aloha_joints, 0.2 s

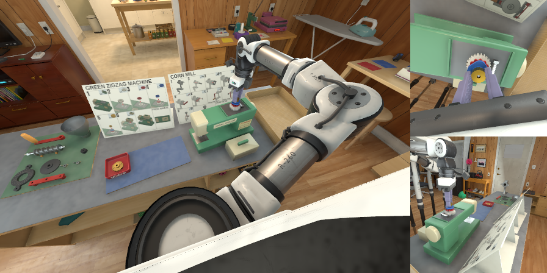R joints 76 110 -96 83 -70 86 153, 718 -323 255, 1 0 -100, 53 -85 0, 24. Torso joints 649. Base. Camera 241 -21 672, 57 -17 -80, -29 -96 0
[1.331, 1.914, -1.676, 1.449, -1.216, 1.508, 2.678, 0.22, 0.649, 0.000, 0.000, 0.000]

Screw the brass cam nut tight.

[1.331, 1.914, -1.676, 1.449, -1.217, 1.508, 2.679, 0.32, 0.649, 0.000, 0.000, 0.000]
